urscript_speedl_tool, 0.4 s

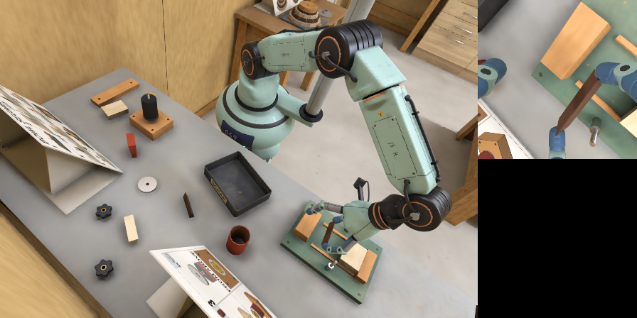R 334 635 308, -35 91 22, 78 42 -47, 88, tips 0 -59 147, 43 22 146, -42 24 146. Base. Camera 1609, 12 77 62, 99 -16 0

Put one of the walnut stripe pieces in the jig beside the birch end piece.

speedl(in_tool([0.064, 0.115, -0.013, 0.05, 0.07, 0.18]), a=5)
rq_move(124)
set_thumb([0.000, 0.000, 0.000])
set_index([0.000, 0.000, 0.000])
set_middle([0.000, 0.000, 0.000])
set_base([0.000, 0.000, 0.000])
